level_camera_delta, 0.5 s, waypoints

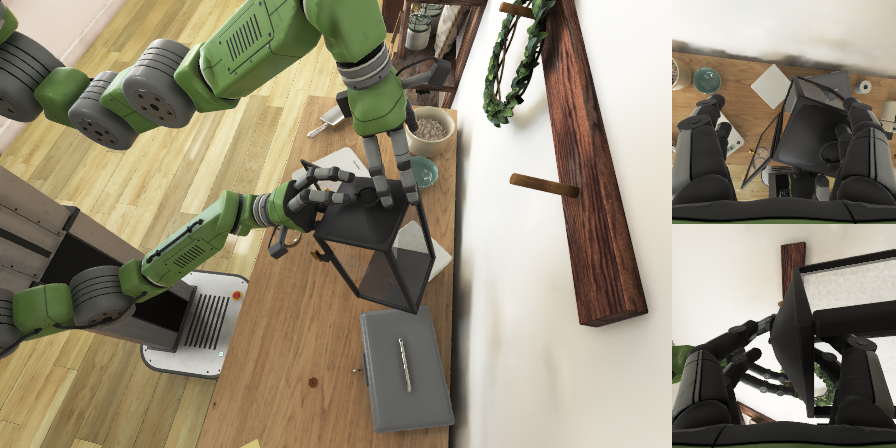R 9 433 262, 89 -42 -18, 41 91 -7, 51, tips 18 -36 147, 18 31 146, -18 35 145, -18 -37 147. L 81 406 318, 36 92 -14, -12 -10 -99, 126, tips 18 74 147, 18 -74 147, -18 -74 147, -18 74 146. Camera 874, -4 89 46, 100 4 0

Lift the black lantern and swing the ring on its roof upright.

R500498500500500500498t500500500i500498500m500495500r500500500 L487481507500500500500r500500500
